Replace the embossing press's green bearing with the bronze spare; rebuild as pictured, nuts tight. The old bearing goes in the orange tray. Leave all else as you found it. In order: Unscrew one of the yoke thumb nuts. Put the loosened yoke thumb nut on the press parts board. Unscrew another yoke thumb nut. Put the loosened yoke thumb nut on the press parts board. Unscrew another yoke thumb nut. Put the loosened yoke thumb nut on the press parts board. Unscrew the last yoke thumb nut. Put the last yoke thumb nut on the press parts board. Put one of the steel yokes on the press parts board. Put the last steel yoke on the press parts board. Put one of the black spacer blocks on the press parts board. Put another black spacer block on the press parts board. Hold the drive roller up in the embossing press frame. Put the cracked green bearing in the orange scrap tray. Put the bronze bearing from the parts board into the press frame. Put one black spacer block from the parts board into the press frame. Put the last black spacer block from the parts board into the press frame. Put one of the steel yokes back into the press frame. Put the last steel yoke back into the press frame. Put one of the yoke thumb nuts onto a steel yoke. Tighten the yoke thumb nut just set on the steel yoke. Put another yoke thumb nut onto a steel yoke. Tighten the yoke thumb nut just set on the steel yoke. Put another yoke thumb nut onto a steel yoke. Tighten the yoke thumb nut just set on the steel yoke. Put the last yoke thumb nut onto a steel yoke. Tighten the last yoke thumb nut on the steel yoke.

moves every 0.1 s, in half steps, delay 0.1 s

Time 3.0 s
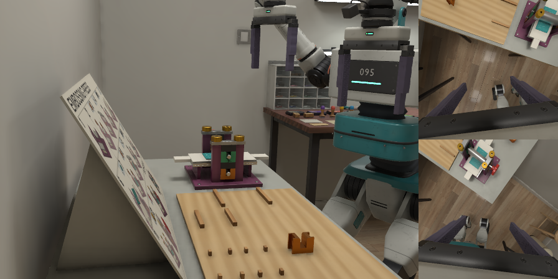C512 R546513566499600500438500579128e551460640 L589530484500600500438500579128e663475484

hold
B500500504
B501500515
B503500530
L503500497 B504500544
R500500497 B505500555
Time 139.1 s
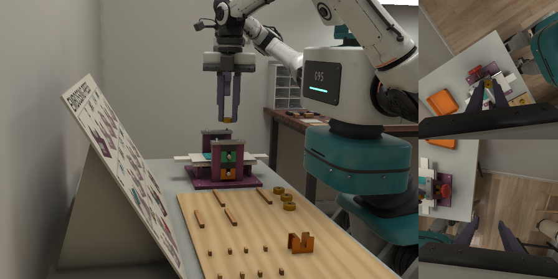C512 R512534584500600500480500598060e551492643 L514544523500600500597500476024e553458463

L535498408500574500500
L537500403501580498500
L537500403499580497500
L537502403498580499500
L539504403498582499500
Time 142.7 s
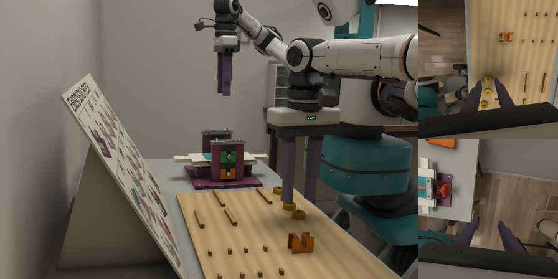C512 R512534584500600500480500598060e551492643 L544567442500600500406500467038e590501382

L465454573500546500500e419440540
L459454583500552500500e413442553
L460454586501554498500e417448558
L460452586502554501500e424456563
L460452586502554501500e430464565
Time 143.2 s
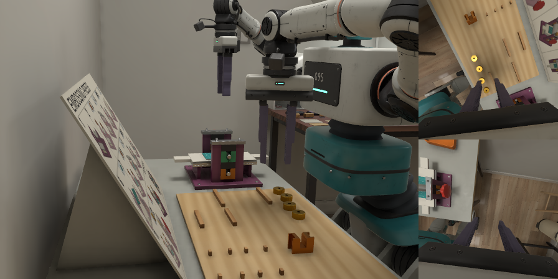C512 R512534584500600500480500598060e551492643 L534553463500600499401501512038e570485395

L459456585502554501500e432472570
L457464589502554501500e435480573
L457478591502554501500e435488579
L456492593502554501500e436498582
L455500595502554501500e440506585
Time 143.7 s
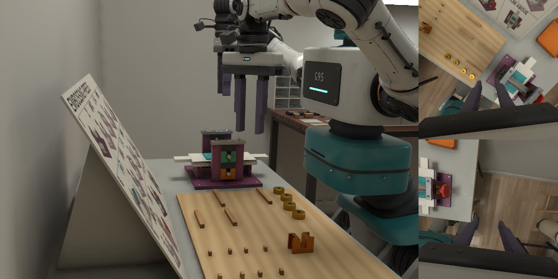C512 R512534584500600500480500598060e551492643 L523544488501600499421501561038e551478416

L453502596501554503500e447510590
L453502594501554503500e452514592
L454502592502554501500e460516592
L455502588501550503500
L461504578501544503500
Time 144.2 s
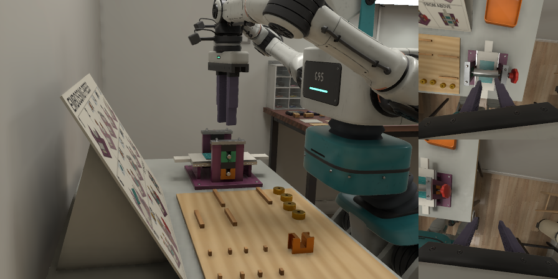C512 R512534584500600500480500598060e551492643 L511544515501600500462501592038e536481442

L473514550501530503500
L486524523501514503500
L492518506
hold
L498500499
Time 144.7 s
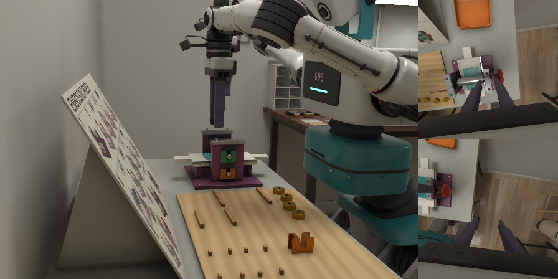C512 R512534584500600500480500598060e551492643 L506548524500600500480500598038e533485455

hold
L500502500
L500510500
L501518498
L501520498
L500516500
